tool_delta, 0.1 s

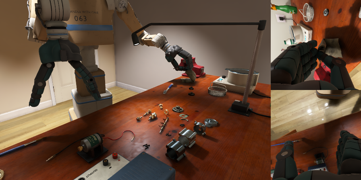R -233 206 541, 0 100 0, 87 0 48, 156, tips 0 -96 181, 43 93 184, 14 93 184, -14 93 184, -43 93 184. L 348 232 1115, 72 60 -35, -54 80 27, 0, tips 0 15 180, 43 -6 184, 14 -6 184, -14 -6 184, -43 -6 184. Camera 1094, 0 33 94, 100 0 0

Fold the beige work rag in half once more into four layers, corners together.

R500500500 L500498501t500481492i500509496m500509496r500509496l500509496
